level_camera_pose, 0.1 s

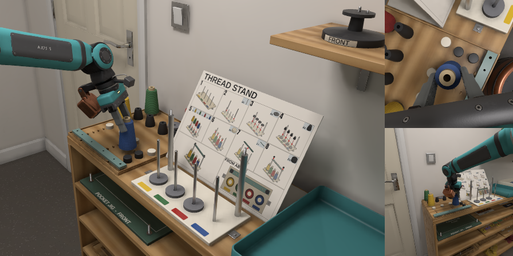R -188 547 1075, 38 92 -7, -19 0 -98, 44. Camera 648, 2 46 89, 100 -4 0
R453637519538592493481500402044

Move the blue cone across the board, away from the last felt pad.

R453638519538592493481500402038
